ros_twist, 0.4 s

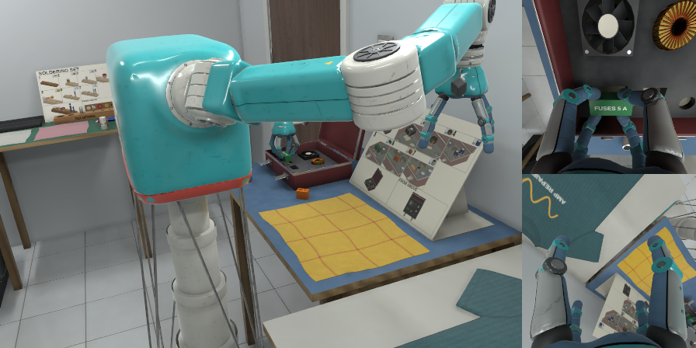R 439 -416 344, 0 0 -100, 0 100 0, 126, tips 0 -73 123, 72 0 123, 0 72 123, -72 0 123. L 425 405 57, -1 0 -100, 71 -70 -1, 37, tips 0 25 122, 25 0 122, 0 -25 122, -25 0 122. Base. Camera -145 -1058 620, 29 88 -37, 94 -34 -7

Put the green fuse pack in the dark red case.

right_twist: {linear: {x: 0.000, y: 0.000, z: 0.000}, angular: {x: 0.00, y: 0.00, z: 0.00}}
right_gripper: {position: 0.126}
right_thumb: {thumb_x: 0.000, thumb_y: 0.000, thumb_z: 0.000}
right_index: {index_x: 0.000, index_y: 0.000, index_z: 0.000}
right_middle: {middle_x: 0.000, middle_y: 0.000, middle_z: 0.000}
right_ring: {ring_x: 0.000, ring_y: 0.000, ring_z: 0.000}
left_twist: {linear: {x: 0.008, y: 0.008, z: -0.002}, angular: {x: 0.00, y: 0.00, z: 0.00}}
left_gripper: {position: 0.022}
left_thumb: {thumb_x: 0.000, thumb_y: 0.000, thumb_z: 0.000}
left_index: {index_x: 0.000, index_y: 0.000, index_z: 0.000}
left_middle: {middle_x: 0.000, middle_y: 0.000, middle_z: 0.000}
left_ring: {ring_x: 0.000, ring_y: 0.000, ring_z: 0.000}
cmd_vel: {linear: {x: 0.000, y: 0.000}, angular: {z: 0.000}}
